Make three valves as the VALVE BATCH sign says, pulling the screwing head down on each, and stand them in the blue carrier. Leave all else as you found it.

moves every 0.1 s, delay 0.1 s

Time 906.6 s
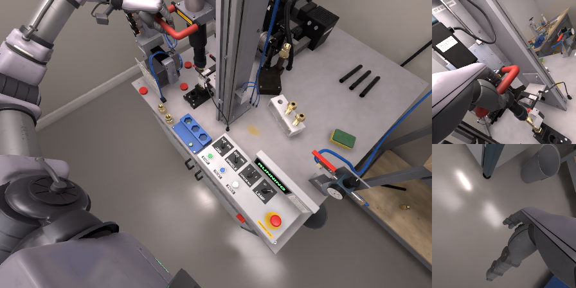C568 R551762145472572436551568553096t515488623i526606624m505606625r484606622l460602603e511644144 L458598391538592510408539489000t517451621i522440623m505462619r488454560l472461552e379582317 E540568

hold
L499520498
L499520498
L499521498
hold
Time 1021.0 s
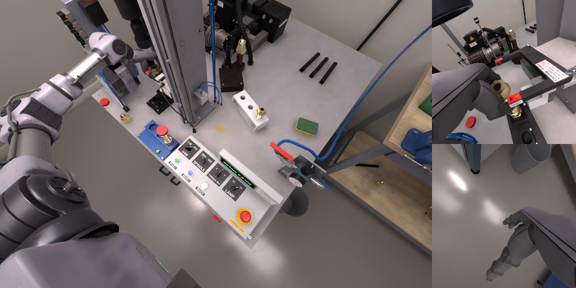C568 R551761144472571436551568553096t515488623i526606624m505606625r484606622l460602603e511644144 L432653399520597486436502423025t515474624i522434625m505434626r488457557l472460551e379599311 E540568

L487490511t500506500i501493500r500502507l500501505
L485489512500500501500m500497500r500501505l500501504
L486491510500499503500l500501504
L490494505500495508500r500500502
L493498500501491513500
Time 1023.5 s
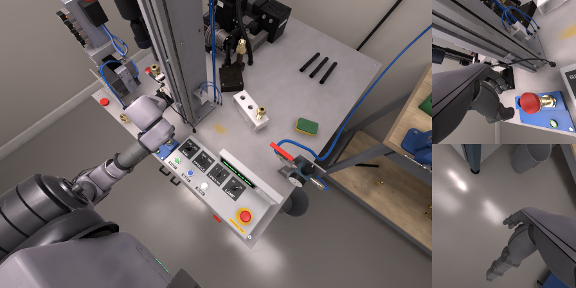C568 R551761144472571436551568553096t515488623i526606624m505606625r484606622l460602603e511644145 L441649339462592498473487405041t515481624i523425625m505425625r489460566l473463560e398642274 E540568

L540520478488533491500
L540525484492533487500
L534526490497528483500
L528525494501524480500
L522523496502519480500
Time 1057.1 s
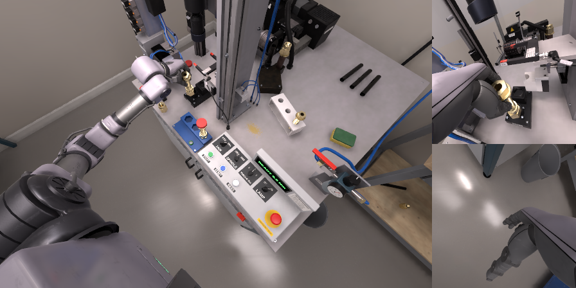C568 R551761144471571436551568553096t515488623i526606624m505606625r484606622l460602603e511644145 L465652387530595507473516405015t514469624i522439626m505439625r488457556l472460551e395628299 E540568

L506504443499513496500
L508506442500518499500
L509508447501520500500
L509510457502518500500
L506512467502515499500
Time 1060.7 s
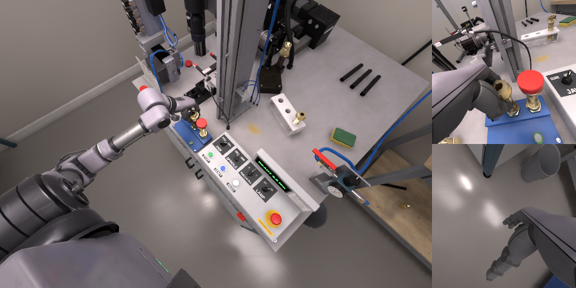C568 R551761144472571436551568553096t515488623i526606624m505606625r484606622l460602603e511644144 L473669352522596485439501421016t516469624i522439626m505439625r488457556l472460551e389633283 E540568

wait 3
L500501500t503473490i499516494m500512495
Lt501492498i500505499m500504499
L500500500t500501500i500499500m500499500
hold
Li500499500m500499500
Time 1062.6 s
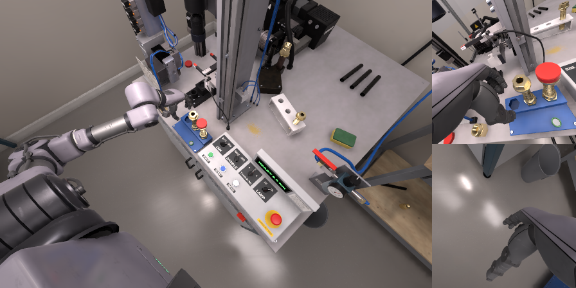C568 R551761144471571436551568553096t515488623i526606624m505606625r484606622l460602603e511644144 L460661356507600496443501418054t515488624i524419625m505418625r489460565l473462559e375617289 E540568

L457503478519492524500l500500501
L453503474518493524500
L448503471517494525500
L448504471516496525500
L447504470514496526500
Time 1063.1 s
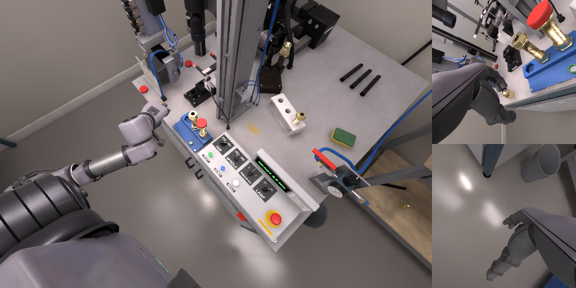C568 R551761144472571436551568553096t515488623i526606624m505606625r484606622l460602603e511644144 L435662345465590527453508412055t515488624i524419625m505418625r489460566l473462560e372625266 E540568

L448504470513496526500
L452503473511496525500
L455503475510496524500
L463502480508496520500
L471502484506497516500
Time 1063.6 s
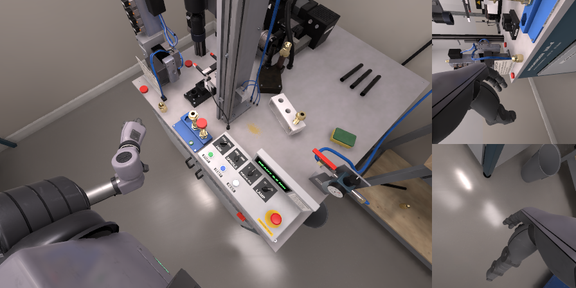C568 R551761144472571436551568553096t515488623i526606624m505606625r484606622l460602603e511644145 L407662331429558541455508411055t515488624i524419625m505418625r489460566l473462560e367619243 E540568

L484501491503498509500
hold
hold
hold
hold
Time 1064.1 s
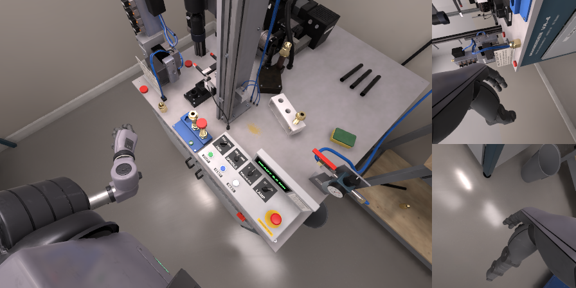C568 R551761144472571436551568553096t515488623i526606624m505606625r484606622l460602603e511644144 L399662327421544542456507410055t515488624i524419625m505418625r489460566l473462560e366617239 E540568

Lt500503501i501496501m500505498
Lt500510501i501489502m500518489
Lt500518500i502485501m500532472
Lt500520498i502484499m500532461
Li501487498m500519462
hold
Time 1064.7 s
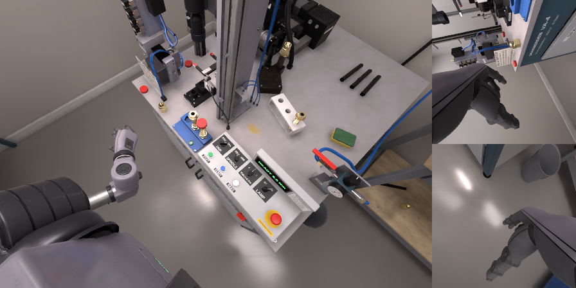C568 R551761144472571436551568553096t515488623i526606624m505606625r484606622l460602603e511644144 L399662327421544542457506410064t515505625i525403626m505450598r489460566l473462560e366617239 E540568

hold
Lt500501500m500500497
hold
hold
hold
B502503495
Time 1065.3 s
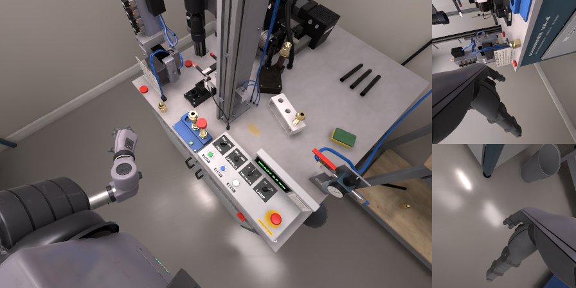C568 R551761144472571436551568553096t515488623i526606624m505606625r484606622l460602603e511644144 L399662327421544542457506410071t515512623i526397625m505456574r489460566l473462560e366617239 E540568

B506511483
B511522468
B516533453
B521541440
B524546433
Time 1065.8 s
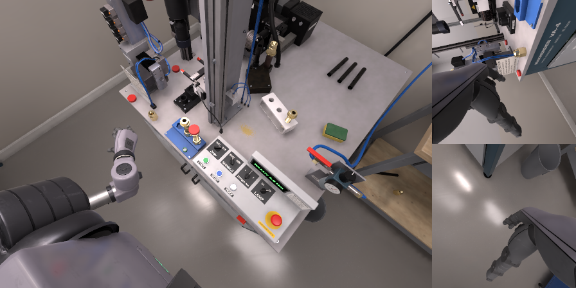C568 R551761144471571436551568553096t515488623i526606624m505606625r484606622l460602603e513644143 L399662327421544542457506410071t515512623i526397625m505456574r489460566l473462560e366617234 E540568

L500500501 B526548430
B525546432
B523542437
B518534448
B513526461
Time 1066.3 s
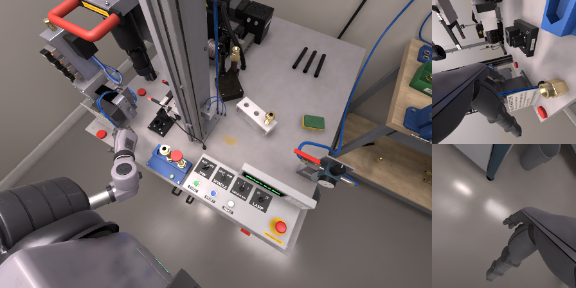C568 R550761145471572436551568553096t515488623i526606624m505606625r484606622l460602603e513644143 L399662327420544542457506410071t515512623i526397625m505456574r489460566l473462560e366617234 E540568

B508517475
hold
hold
hold
hold
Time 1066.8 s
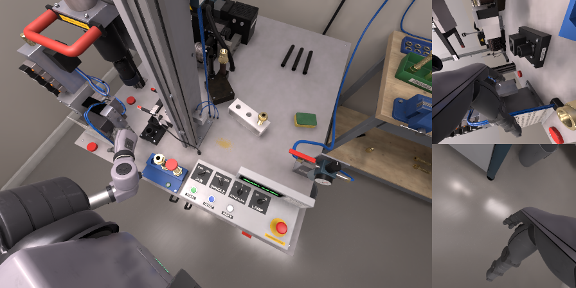C568 R551761144472571436551568553096t515488623i526606624m505606625r484606622l460602603e510644145 L399662327421544541457506410071t515512623i526397625m505456574r489460566l473462560e365617239 E540568

hold
hold
hold
L504505509505502496500t500498501i500502501
L508509518510504492500t500495501i499506500
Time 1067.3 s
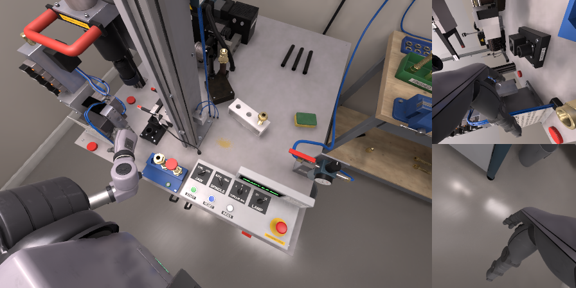C568 R551761144472571436551568553096t515488623i526606624m505606625r484606622l460602603e511644145 L399662327421545542456507410071t515512623i526397625m505456574r489460566l473462560e365617239 E540568

L511512525513505490500t500491501i499509500
L512514529514506489500t500490501i499510500
L512515531512506489500t500489500i499510500
L511515530508506490500t500489500i499510500
L510515530505508494500t500489500i499510500
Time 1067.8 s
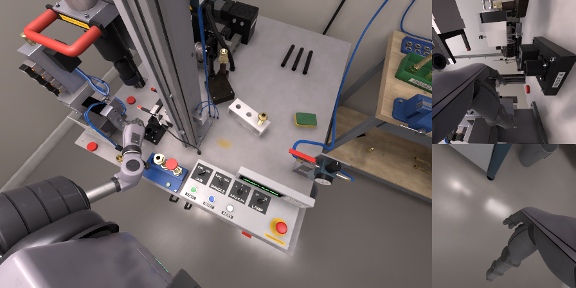C568 R551761144472571436551568553096t515488623i526606624m505606625r484606622l460602603e511644144 L406670343434547559452535419049t515498625i524411626m505456574r489460566l473462560e368622245 E540568

L509514529502510499500t500495500i500504500
L506512529498510503500t500496500i500503500
L503509529493508506500i500503500
L501506524490502506500t501486499i499515498m500500498r500500499l500500498
L500503520489497504500t499500500i500501500m500501500r500500501l500501500
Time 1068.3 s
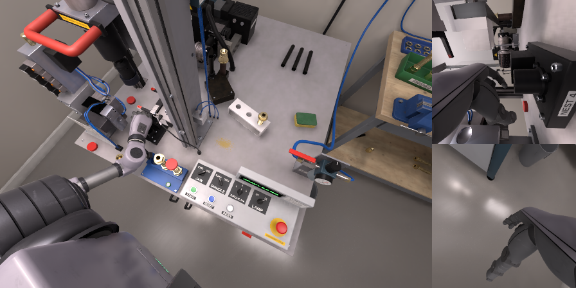C568 R551761144472571436551568553096t515488623i526606624m505606625r484606622l460602603e511644144 L409676359442547566440531426036t515489624i523420626m505456574r489460566l473462560e370624257 E540568

L501502515489495500500t499501500i500496500m500500501
L500502513489494498500m500500501r500500501l500500501
L500502513488494497500t500502500
L501503514488495495500
L501503517490499494500
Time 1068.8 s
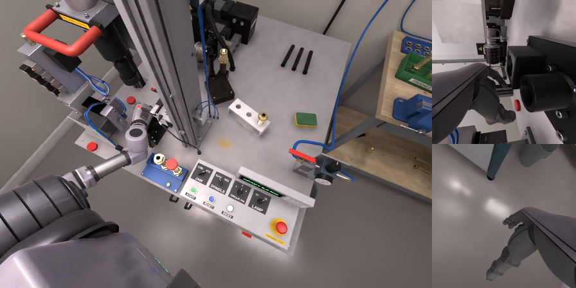C568 R551761144472571436551568553096t515488623i526606624m505606625r484606622l460602603e511644144 L409678366438561549448515416036t515488624i524419625m505457574r489460566l473462560e374627264 E540568

L502504521493502493500
L502505525499504492500
L501505528506504491500
L499504528509499490500
L498502527510493488500
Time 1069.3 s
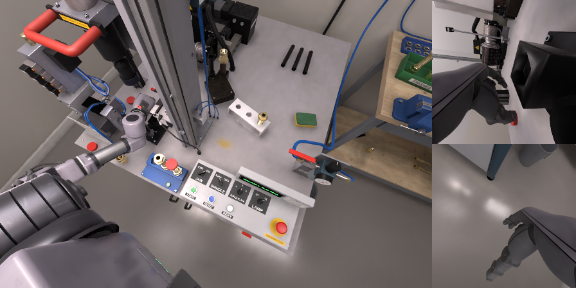C568 R551761144472571436551568553096t515488623i526606624m505606625r484606622l460602603e511644144 L410681379449570549447520417036t515488624i524419625m505457574r489460566l473462560e375626273 E540568

L496502525509488487500
L494502523506485488500
L492502521502485487500
L491502520499486486500
L492500517495487487500
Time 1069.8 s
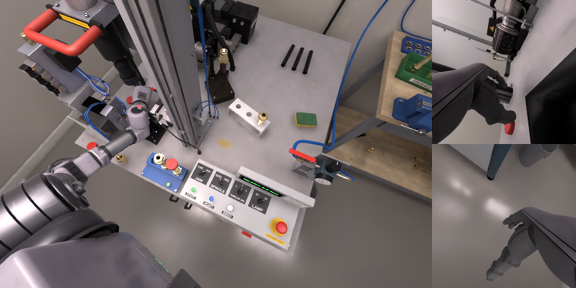C568 R551761144472571436551568553096t515488623i526606624m505606625r484606622l460602603e511644145 L407682392455577545475538411036t515488624i524419625m505457574r489460566l473462560e384631279 E540568

L492500512492489489500
L493500508490490491500
L494500507489491491500
L496500506489492492500
L496501505489492494500
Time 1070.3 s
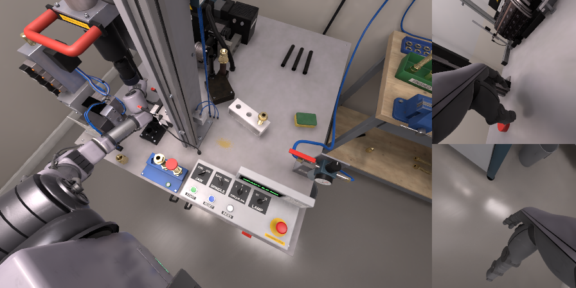C568 R551761144472571436551568553096t515488623i526606624m505606625r484606622l460602603e511644144 L404683396465591523500524403036t515488624i524419625m505457574r489460566l473462560e387630287 E540568

L493503503492492497500
L489505502495491500500
L484506495495488502500
L482505490495485503500
L482503491497482503500
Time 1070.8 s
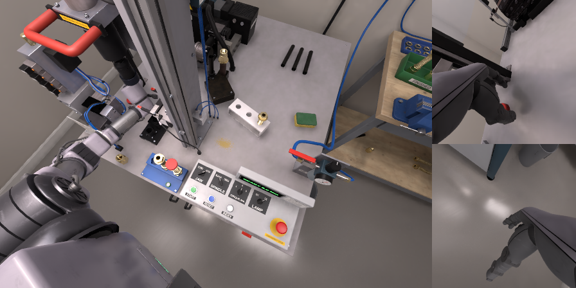C568 R551761144472571436551568553096t515488623i526606624m505606625r484606622l460602603e511644144 L398686395465594504519511403036t515488624i524419625m505457574r489460566l473462560e391629293 E540568

L484500497500481503500
L485500504499485508500
L487501507496491513500
L491504506493496512500
L494506504493500509500
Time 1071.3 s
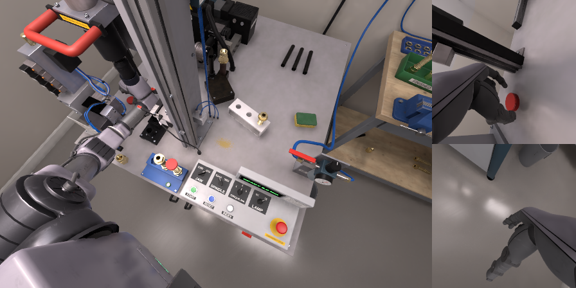C568 R551761144472571436551568553096t515488623i526606624m505606625r484606622l460602603e511644144 L390686395454588490542511410036t515488624i524419625m505457574r489460566l473462560e401632298 E540568

L497504502495501505500
hold
hold
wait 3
L499501500
hold
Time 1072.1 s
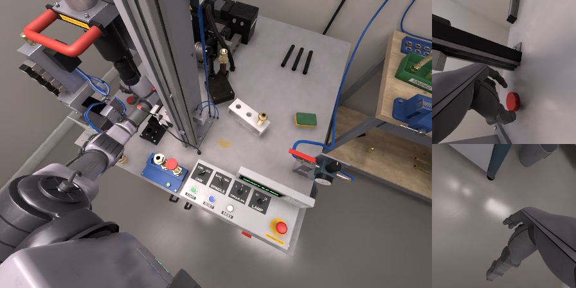C568 R551761144472571436551568553096t515488623i526606624m505606625r484606622l460602603e511644144 L388688396448584485541508409036t515488624i524419625m505457574r489460566l473462560e408632302 E540568

hold
hold
L496506498501500500500t500496500i499503500
L493511496t500494500i499505500
L494511496501500500500
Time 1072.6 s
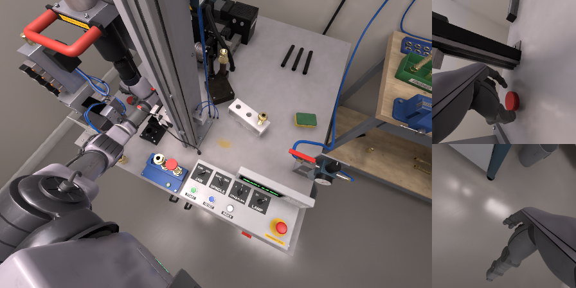C568 R551761144472571436551568553096t515488623i526606624m505606625r484606622l460602603e511644144 L387690395448584485541509409033t515487624i523420625m505457574r489460566l473462560e408632301 E540568

L496507499t500496500i499505500
L498503500t500497500i499505500
L499502499t501497500
Lt502496500i500505500
Lt502495500i500505500
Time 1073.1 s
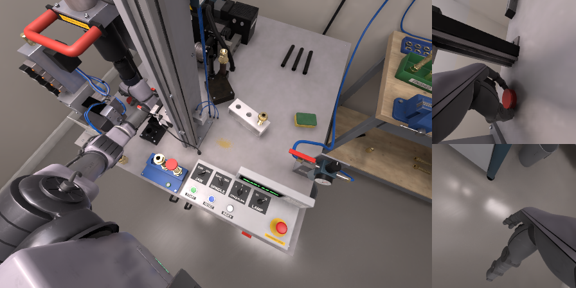C568 R551761144472571436551568553096t515488623i526606624m505606625r484606622l460602603e511644144 L385692395448585486541510409026t513482624i523427626m505457574r489460566l473462560e407633301 E540568

Lt502497500i500502500
Lt502492499i500506499m500500498r500500498l500500498
Lt502488498i499510497m500500497r500500497
Lt502487498m500500497r500500497l500500497
Lt502486498i499512497m500500497r500500497
L500500499t503487498m500500497r500500497l500500498
L500498499499501500500m500500497r500500497l500500498
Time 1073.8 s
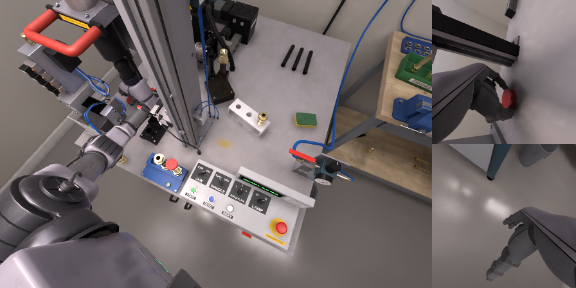C568 R551761144472571436551568553096t515488623i526606624m505606625r484606622l460602603e511644144 L385692395448585486541510409023t513481624i523429625m505456571r489460563l473462557e407633301 E540568

L500495499498503501500t503489498i499510498m500500497r500500497l500500498
L501494500498506503500t502493499i499507499m500500497r500499497l500500498
L501494500496511505500t502494499i500506499m500500497l500499498
L502494499494515507500r500498499
L502495499494517509500m500499500r500499501
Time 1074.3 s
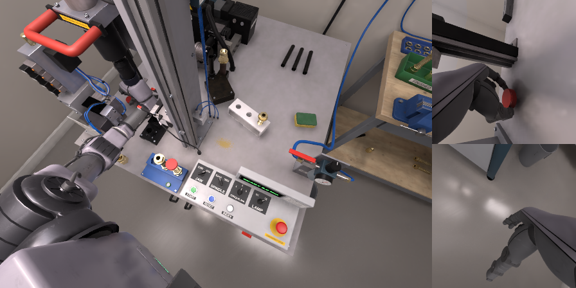C568 R551761144472571436551568553096t515488623i526606624m505606625r484606622l460602603e511644144 L386690394444582488531507405024t514481624i523428626m505456566r488459558l473462554e404633299 E540568

L502495499494517510500t501494499
L502495500494517509500
L502494501493517510500
L502493502494517510500
L503493502495516511500
